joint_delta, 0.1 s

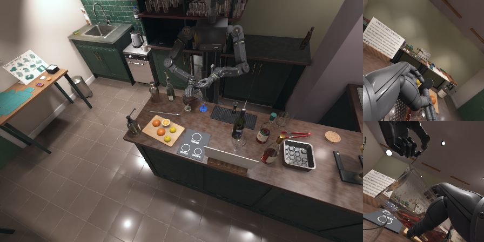R joints 40 36 -73 99 -52 -60 117, 615 -108 160, 85 18 -50, 53 -19 83, 81, tips 13 -10 103, 18 90 103, 4 90 106, -11 89 103, -23 88 85. L joints 39 19 -41 100 31 -35 93, 604 -51 286, 19 -96 -19, -98 -19 0, 8, tips 14 -24 91, 15 -52 91, 5 -37 57, -8 -35 51, -18 -34 46. Torso joints 924. Base. Camera 1604 98 1141, -59 -19 -79, -19 98 -10

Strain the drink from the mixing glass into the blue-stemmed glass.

R506501493505496496466491t497537500i500472504m500482501r501489502l500500500 L480506509501508540499492t500497498i501504499m500500499r500500499l500500500 B500500500
